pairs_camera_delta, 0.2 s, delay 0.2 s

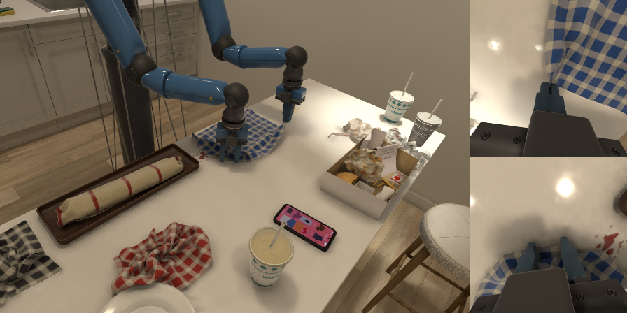R -18 4 992, -9 77 63, -100 -8 -5, 36. L 193 -143 1130, -3 82 58, -84 -33 43, 3. Base. Camera 1560, 9 -77 -63

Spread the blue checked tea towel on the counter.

R: position x=+0 y=+2 z=+1 grip=-5 | L: rotation rx=+0.1 ry=+0.0 rz=+0.0 grip=+1 | base forward=+0 left=+0 turn_left=+0.0
